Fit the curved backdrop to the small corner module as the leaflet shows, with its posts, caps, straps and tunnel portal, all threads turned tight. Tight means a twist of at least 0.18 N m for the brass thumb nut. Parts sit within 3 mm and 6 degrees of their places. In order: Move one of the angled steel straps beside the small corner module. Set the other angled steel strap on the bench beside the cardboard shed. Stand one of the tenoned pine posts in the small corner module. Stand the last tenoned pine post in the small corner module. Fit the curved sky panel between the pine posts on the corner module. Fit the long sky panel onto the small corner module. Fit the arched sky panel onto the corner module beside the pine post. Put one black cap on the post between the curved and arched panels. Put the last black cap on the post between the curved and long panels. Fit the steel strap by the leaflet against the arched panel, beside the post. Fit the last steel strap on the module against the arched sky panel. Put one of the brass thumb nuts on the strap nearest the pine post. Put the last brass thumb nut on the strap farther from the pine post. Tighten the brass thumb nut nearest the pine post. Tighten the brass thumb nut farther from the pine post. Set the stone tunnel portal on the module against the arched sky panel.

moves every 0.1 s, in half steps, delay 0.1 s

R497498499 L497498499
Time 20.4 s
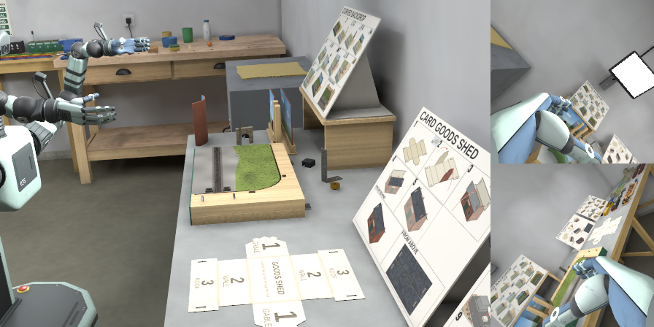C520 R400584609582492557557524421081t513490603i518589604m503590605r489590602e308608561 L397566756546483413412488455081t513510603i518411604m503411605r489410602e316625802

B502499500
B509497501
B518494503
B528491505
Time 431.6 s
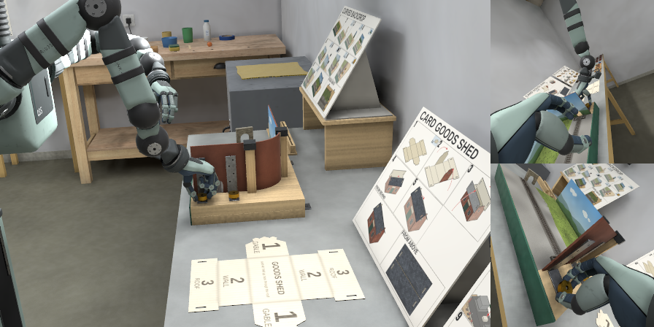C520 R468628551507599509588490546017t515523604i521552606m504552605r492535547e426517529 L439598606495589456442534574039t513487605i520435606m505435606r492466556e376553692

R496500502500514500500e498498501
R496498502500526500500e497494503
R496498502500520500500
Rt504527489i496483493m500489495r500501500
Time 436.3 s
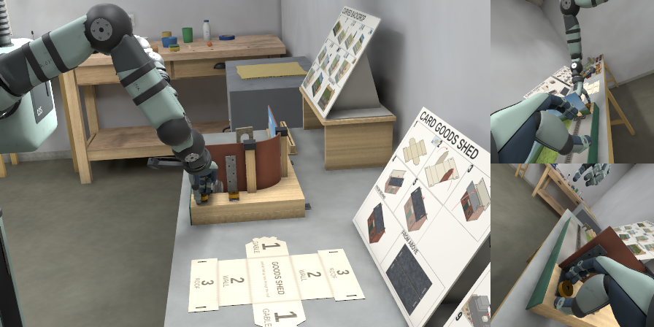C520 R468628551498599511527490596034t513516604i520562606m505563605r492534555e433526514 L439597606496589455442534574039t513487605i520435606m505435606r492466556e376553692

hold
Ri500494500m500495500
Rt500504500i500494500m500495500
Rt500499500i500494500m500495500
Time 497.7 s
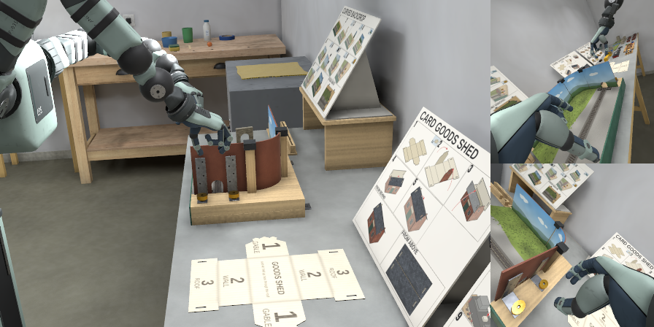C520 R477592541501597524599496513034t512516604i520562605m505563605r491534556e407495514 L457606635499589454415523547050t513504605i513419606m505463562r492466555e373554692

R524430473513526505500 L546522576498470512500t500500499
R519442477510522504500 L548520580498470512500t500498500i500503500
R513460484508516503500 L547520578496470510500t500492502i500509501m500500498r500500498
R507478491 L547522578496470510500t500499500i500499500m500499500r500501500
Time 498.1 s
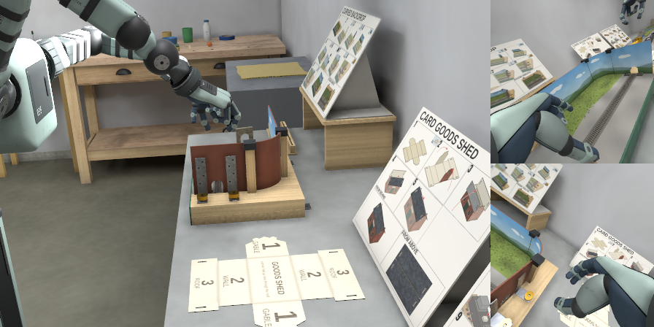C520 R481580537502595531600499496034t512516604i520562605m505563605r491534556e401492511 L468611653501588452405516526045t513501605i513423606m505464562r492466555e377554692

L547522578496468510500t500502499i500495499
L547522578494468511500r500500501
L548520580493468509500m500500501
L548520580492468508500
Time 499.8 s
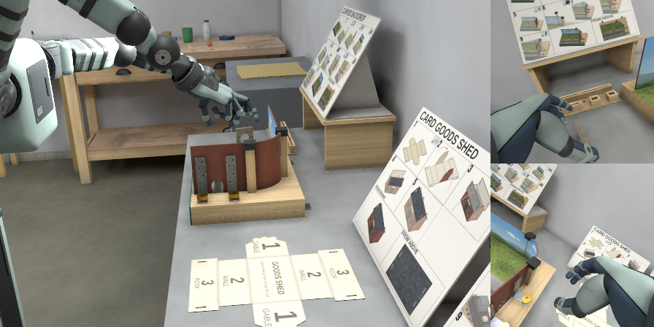C520 R482579536502595532600499496034t512516604i520562605m505563605r491534556e401491510 L492626692515582445404500473050t513503604i513418605m505463562r492466555e400562681

hold
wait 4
L492514497501502502500
L492528497
L495532498500502500500
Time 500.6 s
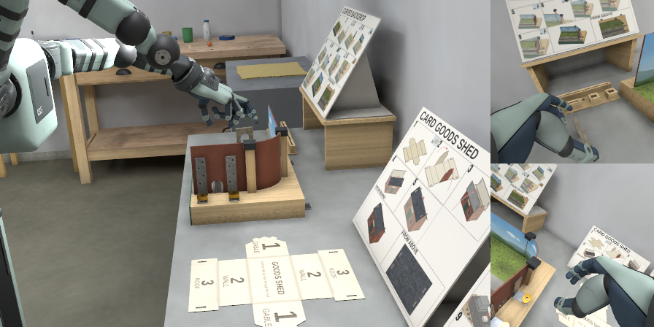C520 R482579536502595532600499496034t512516604i520562605m505563605r491534556e401491510 L491629692514582445404499474050t513503604i513418605m505463562r492466555e401564680

L497528497
L497516497
hold
hold
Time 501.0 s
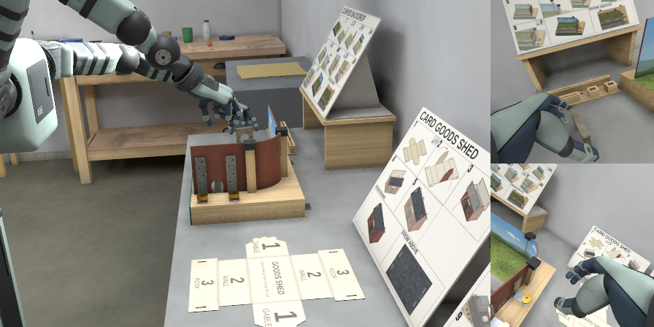C520 R482579537502595532600499496034t512516604i520562605m505563605r491534556e401491510 L491634692514582445403499474050t513503604i513418605m505463562r492466555e402567679

hold
Lt500498500i500503500
Lt500494500i500506500
Li500506500
Lt500495500i500506500
Lt500495500i500506500
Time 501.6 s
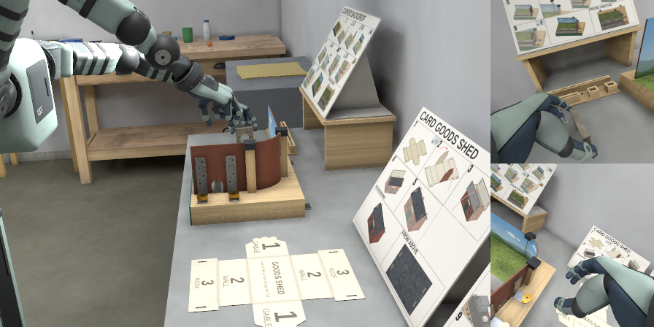C520 R482579537502595532600499496034t512516604i520562605m505563605r491534556e401491510 L491634692514582445403499474042t513498604i513424605m505463562r492466555e402567679

Lt500495500i500506500
Li500506500
Lt500501500i500501500
Lt500496500i500505500m500500499
Lt501491500i501509500m500500497r500500497
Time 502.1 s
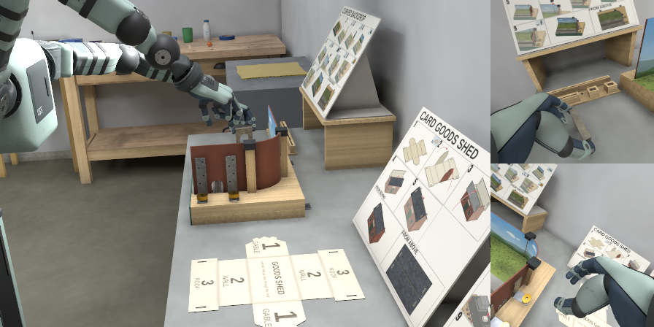C520 R482579536502595532600499496034t512516604i520562605m505563605r491534556e401491510 L491634692514582445403499474036t513495604i513430605m505463561r492466555e402567679

Lt501487500i501512500
Lm500500497
Lt500487499i500512499m500500497r500500498
Lr500500498
Lm500500497r500500498
L497492497i501513499r500500498
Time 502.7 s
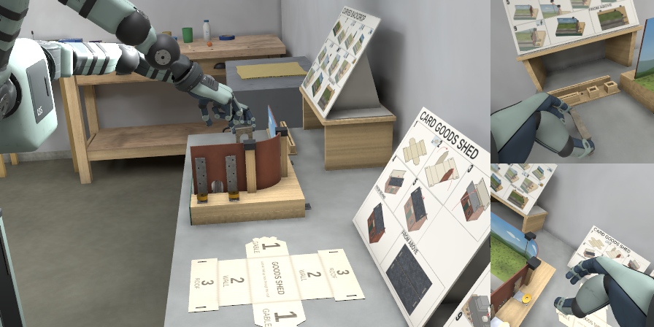C520 R482579536502595532600499496034t512516604i520562605m505563605r491534556e401491510 L491634692514582445403499474034t513494604i512430605m505463557r492466551e402567679

R499498498 L497470497
R501498497 L498446494500502500500m500500498r500500498
R499498498 L495426483
L491420463500504500500e473458520
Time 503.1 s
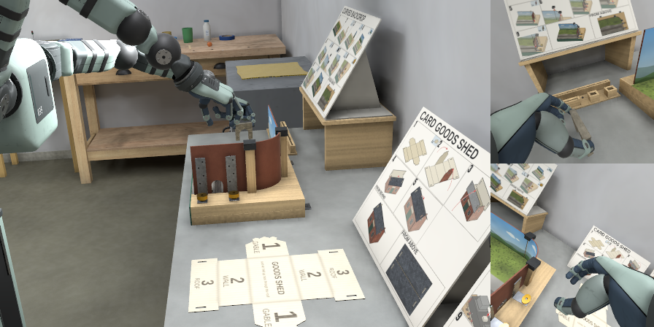C520 R482579537502595532600499496034t512516604i520562605m505563605r491534556e401491510 L491626692514582445403499475034t512494604i512430605m505463555r492466549e399560682

L485446433500506500500m500499498r500499499e468472522
L483476405500506500500
R499500498 L484492392500506500500
L483496390500506500500
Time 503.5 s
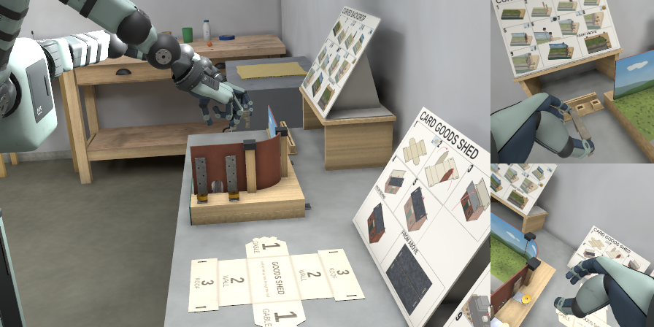C520 R482579537502595532600499496034t512516604i520562605m505563605r491534556e401491511 L488617676512582444402499478035t512494604i512430605m505462553r492465548e391555686

R499500498500502500500 L483496390500506500500r500499499
L482496393
L482496393500504500500
L482496393500506500500
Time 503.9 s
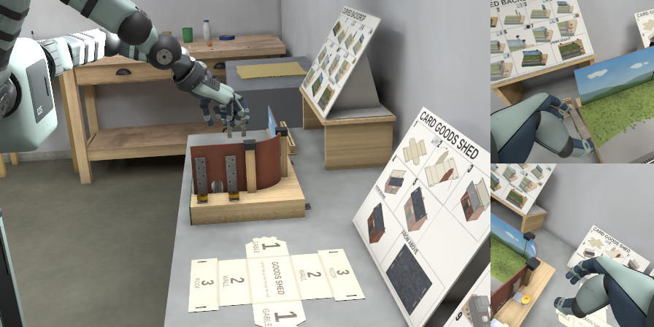C520 R482579537502595532600499495034t512516604i520562605m505563605r491534556e401491511 L485616652510582444402499482035t512494604i512430605m505462553r492464547e390554687

L482496393500506500500e523502488
L483496395498506501500e527506487
L482496393
L484496392499504498500
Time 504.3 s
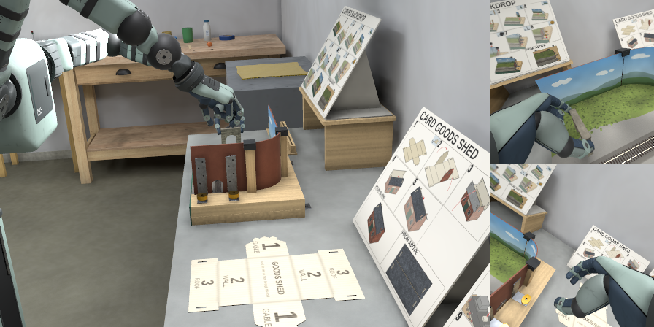C520 R482579537502595531600499495034t512516604i520562605m505563605r491534556e401491511 L482616632507582443401499486035t512494604i512430605m505462553r492464547e394555685

L482496393501506497500
L481496391500506500500
L481496391500504500500
L483496395500504500500e555500454
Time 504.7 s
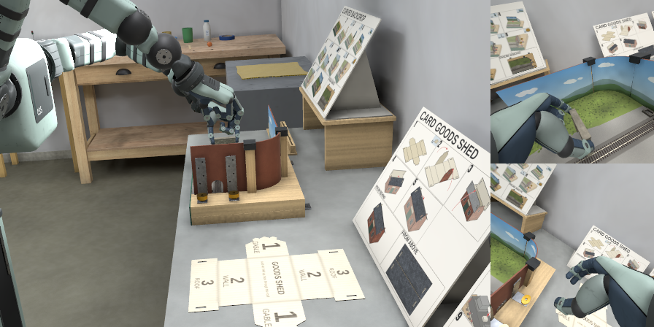C520 R482579537502595531600499495034t512516604i520562605m505563605r491534556e401491511 L478615605505582443401499490035t512494604i512430605m505462553r492464547e406553677

L483494395500504500500e558500446
L482496393500504500500e561502438
L483496397500506500500
L485498407
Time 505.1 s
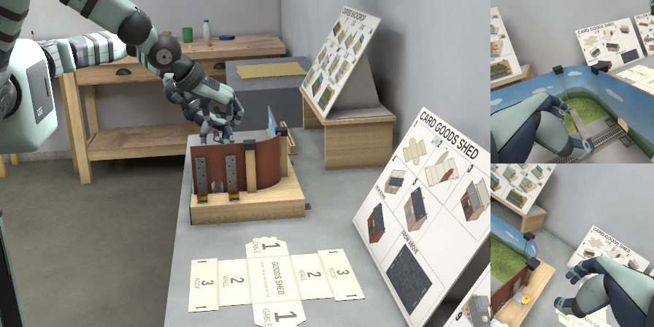C520 R482579537502595531600499495034t512516604i520562605m505563605r491534556e401491511 L475615582503582443400499493035t512494604i512430605m505462553r492464547e419553664

L493508436
L500514463500502500500
L503514481
L501510491
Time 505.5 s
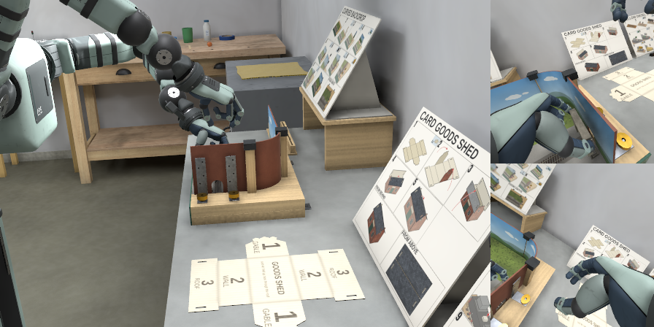C520 R482579536502595532600499495034t512516604i520562605m505563605r491534556e401491511 L475617569502582443400499495035t512494604i512430605m505462553r492464547e424554656

L498506496
hold
R497498499 L499498498
hold
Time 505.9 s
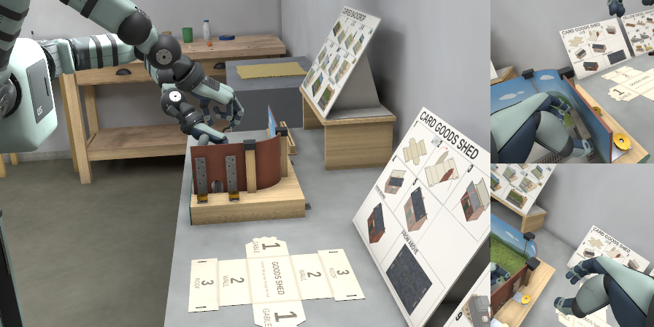C520 R482579536502595532600499495034t512516604i520562605m505563605r491534556e401491511 L475618568502582443400499495035t512494604i512430605m505462553r492464547e424554655

hold
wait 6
L496500502
L497500503
hold
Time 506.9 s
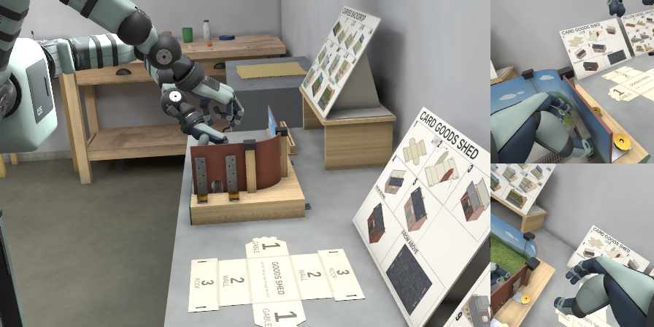C520 R482579536502595532600499495034t512516604i520562605m505563605r491534556e401491511 L475618568502582443400499495035t512494604i512430605m505462553r492464547e424554655

Lt499488500
hold
hold
L499502498
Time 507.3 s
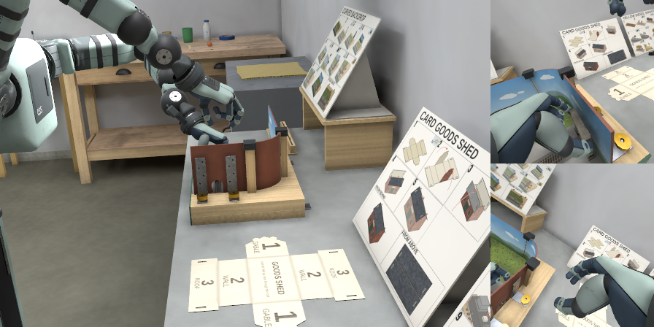C520 R482579536502595532600499495034t512516604i520562605m505563605r491534556e401491511 L475618568502582443400499495035t511494605i512430605m505462553r492464547e424554656

L500506500
L498506501
L498504501
Lt502487499i502512499
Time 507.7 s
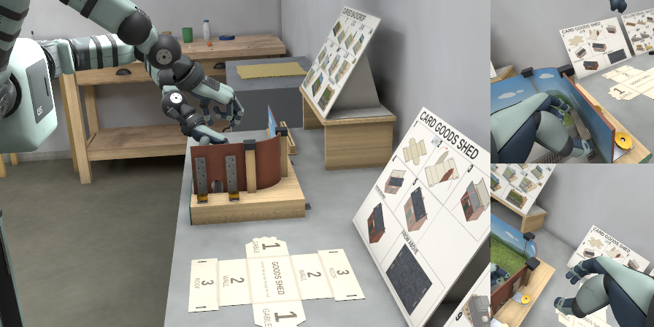C520 R482579536502595532600499495034t512516604i520562605m505563605r491534556e401491511 L475620568502582443400499495035t511494605i512430605m505462553r492464547e424555655

hold
hold
hold
hold
L499500498500498500500
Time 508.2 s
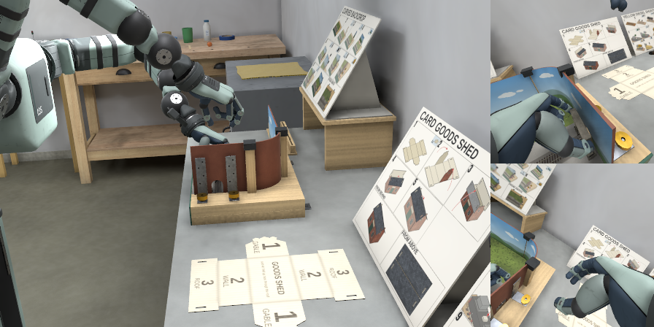C520 R482579536502595532600499495034t512516604i520562605m505563605r491534556e401491511 L475620568502582443400499495035t512494604i513430606m505462553r492464547e424555655

hold
L497500499500498500500
hold
hold
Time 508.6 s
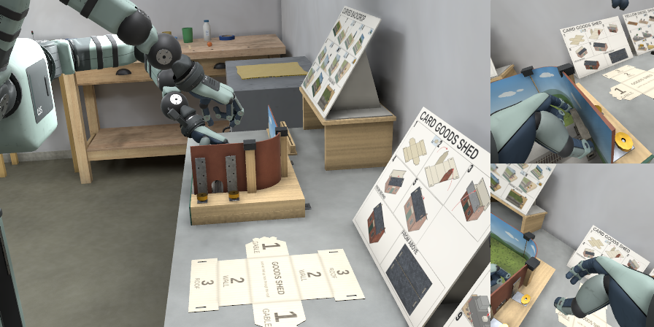C520 R482579536502595532600499495034t512516604i520562605m505563605r491534556e401491511 L475620568503582443400499494035t512494604i513430606m505462553r492464547e425555655

L497498499499498498500
hold
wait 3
Lt502488500i500512499
hold
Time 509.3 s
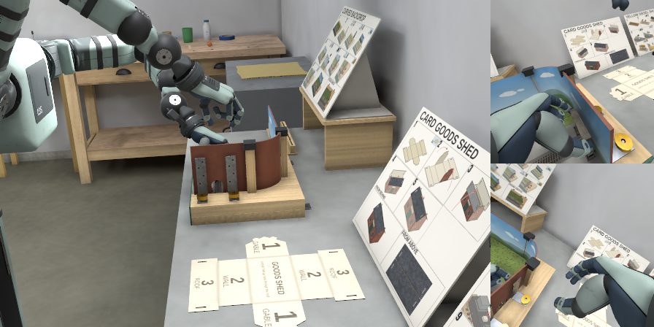C520 R482579536502595532600499495034t512516604i520562605m505563605r491534556e401491511 L475620568504582443400500493035t512494604i513430606m505462553r492464547e425556655

hold
hold
L497500499
L497502499
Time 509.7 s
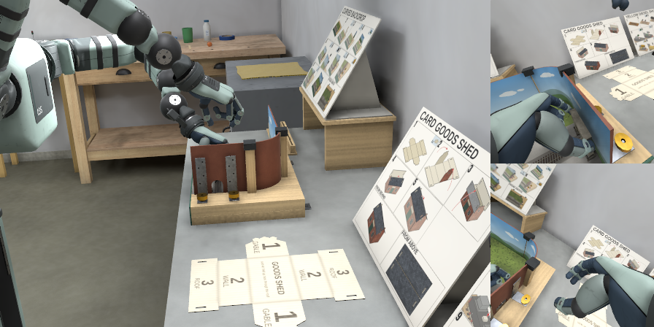C520 R482579536502595532600499495034t512516604i520562605m505563605r491534556e401491511 L475620568504582443400500493035t513494605i512430606m505462553r492464547e425556655

L496502502
L496502502
L498504501
hold
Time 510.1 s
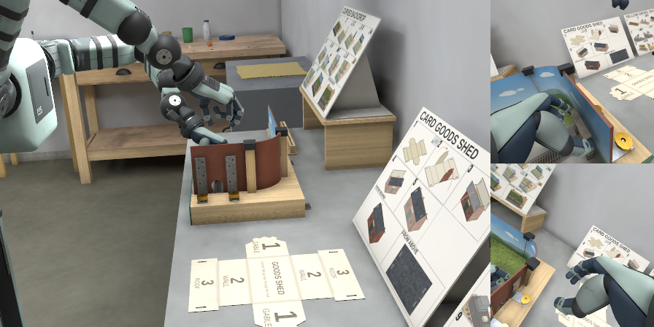C520 R482579536502595532600499495034t512516604i520562605m505563605r491534556e401491511 L475620568504582443400500493035t513494605i513430606m505462553r492464547e425556655

hold
hold
hold
L497498499
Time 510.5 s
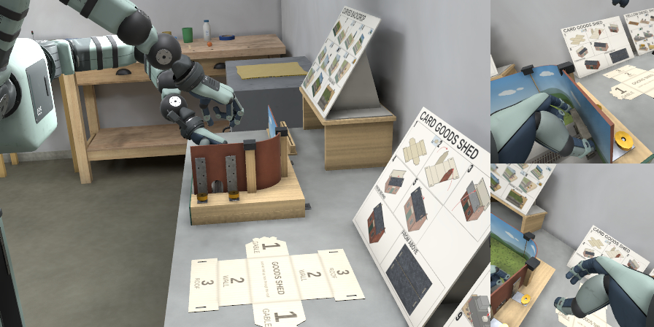C520 R482579536502595532600499495034t512516604i520562605m505563605r491534556e401491511 L475621568504582443400500493035t513494605i513430606m505462553r492464547e425556655

hold
hold
hold
L498500501
L498502501
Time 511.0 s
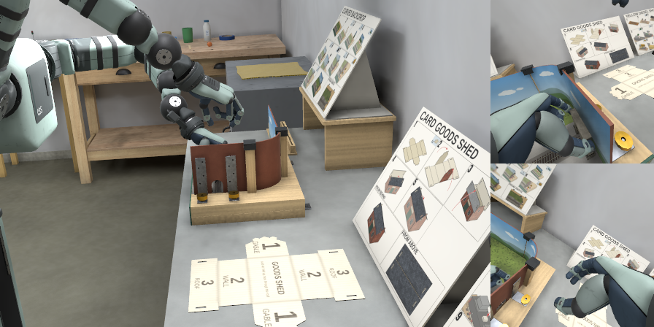C520 R482579536502595532600499495034t512516604i520562605m505563605r491534556e401491511 L475621568504582443400500493035t513494605i513430606m505462553r492464547e425556655

hold
L498502501
hold
hold
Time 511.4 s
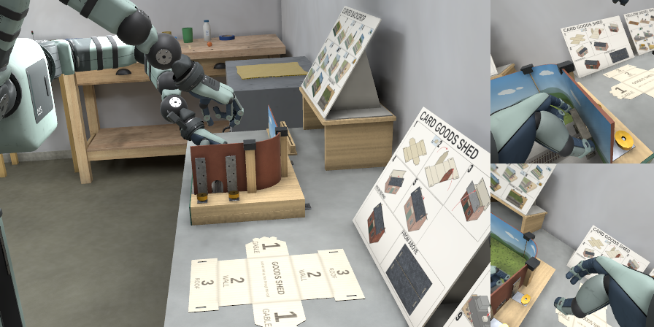C520 R482579536502595532600499495034t512516604i520562605m505563605r491534556e401491511 L475622568504582443400500493035t513494605i513430606m505462553r492464547e425557655

Lt500490499i500509499
L497498499t500497500i500503500
Lt500501500i500499500
hold
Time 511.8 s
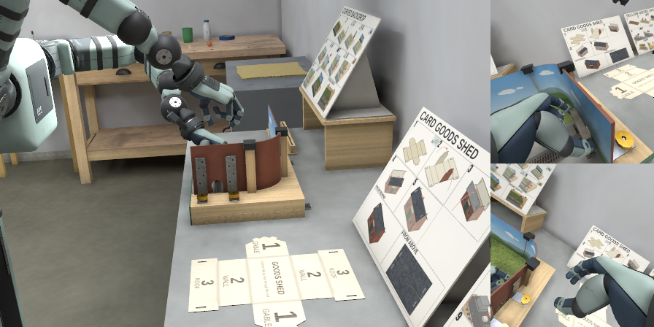C520 R482579536502595532600499495034t512516604i520562605m505563605r491534556e401491511 L475622568504582443400500493036t513494605i512429605m505462553r492464547e425557655

Lt500501500i500499500
Lt500501500
Lt500503500i500497500
Lt500506500i500492500m500501503r500501502
Lt500507500i500491500m500500505r500502505
Lt500504500m500500505r500502506
Lm500500505r500501505
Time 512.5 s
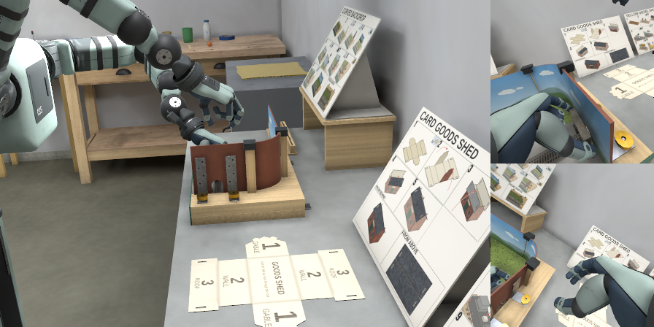C520 R482579536502595532600499495034t512516604i520562605m505563605r491534556e401491511 L475622568504582443400500493048t513502605i512420606m505463556r492466550e425556655

Lm500500504r500500504
Lm500501504
hold
L498496501
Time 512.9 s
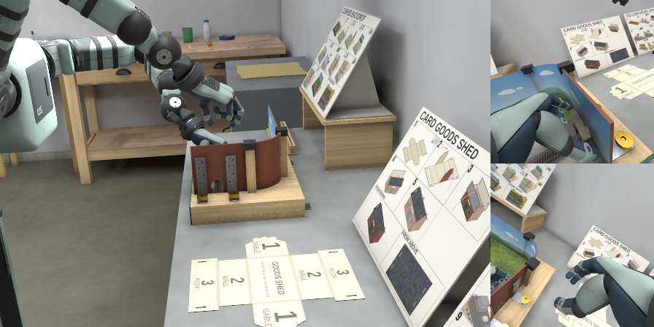C520 R482579536502595532600499495034t512516604i520562605m505563605r491534556e401491511 L475622568504582443400500493049t513502605i512419605m505463562r492466555e425556655

L498490501m500500501
L497482499e500496500
L497476499e498494501
L497476499
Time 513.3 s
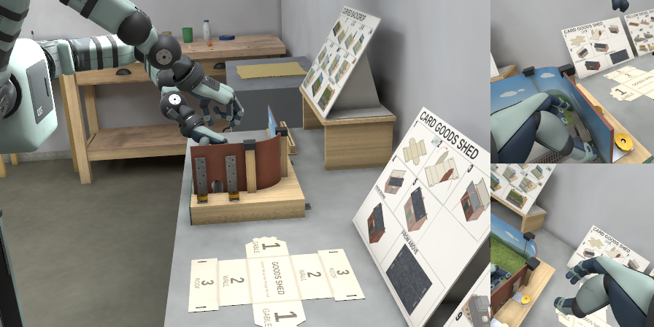C520 R482579536502595532600499495034t512516604i520562605m505563605r491534556e401492511 L475618568504582443400500493049t513502605i512419605m505463562r492466555e424555655

L498484501
hold
hold
hold
L489484509503500501500t500498500i500502500
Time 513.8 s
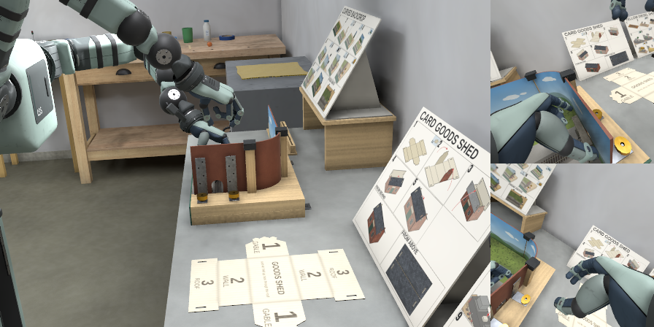C520 R482579536502595532600499495034t512516604i520562605m505563605r491534556e401492511 L475616568504582443400500493049t513502605i512419605m505463562r492466555e424554655

L481466521504500500500t500494501i500506501m500500499r500500499
L474456537509500501500t500499500i500501500m500501500r500500501
L470452547513500501500t500501500i500499500m500501500
L466448555515500500500m500500501r500500501
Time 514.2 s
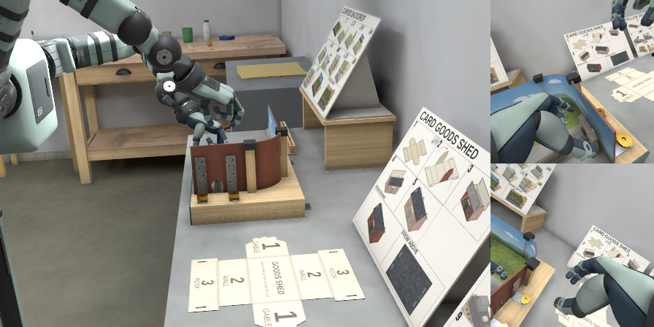C520 R482579536502595532600499495034t512516604i520562605m505563605r491534556e401492511 L471609574503585447400499493044t513499605i513422606m505464562r492466555e421546660

L466448559518500501500
L468452554518500501500m500499500e471460525
L470454549516500502500e472468522
L477464538512500502500
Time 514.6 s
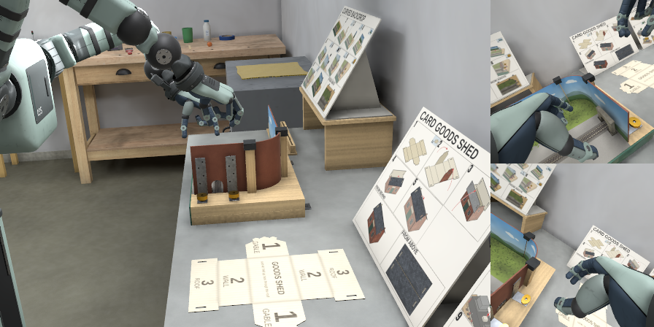C520 R482579537502595532600499495034t512516604i520562605m505563605r491534556e401491511 L464598587503591458400500493047t513501605i512420606m505463563r492466556e413537666

L481474527509500501500
L489486515
hold
hold
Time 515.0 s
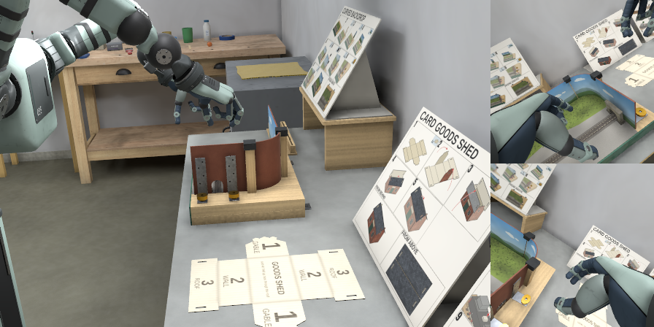C520 R482579537502595532600499495034t512516604i520562605m505563605r491534556e401491511 L461594593503593463400500493047t513501605i512420606m505463562r492466556e411534668

L499498498
hold
hold
hold
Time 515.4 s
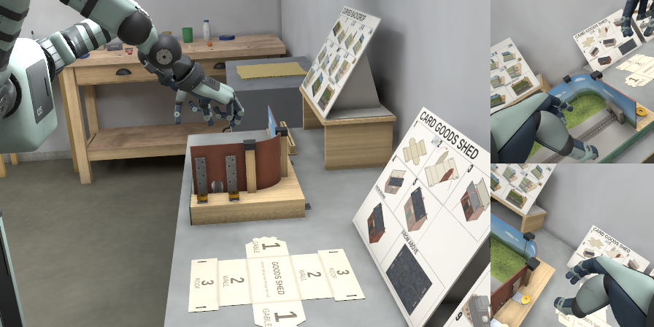C520 R482579537502595532600499495034t512516604i520562605m505563605r491534556e401491511 L462594593502593463400500493047t513501605i512420606m505463562r492466556e411534668

hold
hold
hold
hold
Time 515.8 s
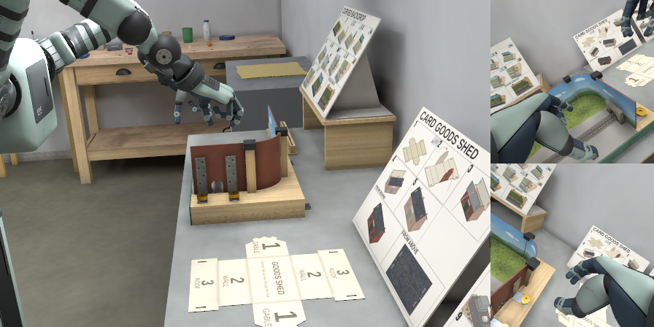C520 R482579537502595532600499495034t512516604i520562605m505563605r491534556e401491511 L462594593502593463400500493047t513501605i512420606m505463562r492466556e411534668

hold
hold
hold
hold
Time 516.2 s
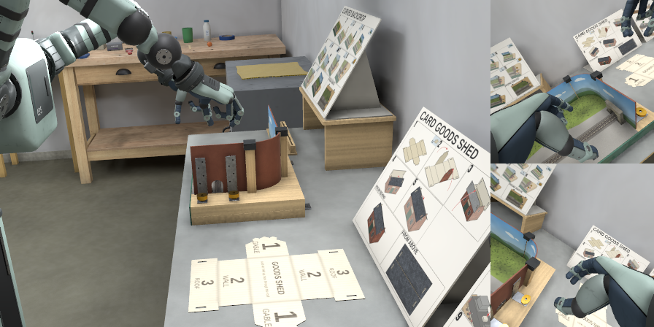C520 R482579537502595532600499495034t512516604i520562605m505563605r491534556e401491511 L462594593502593463400500493047t513501605i512420606m505463562r492466556e411534668

done
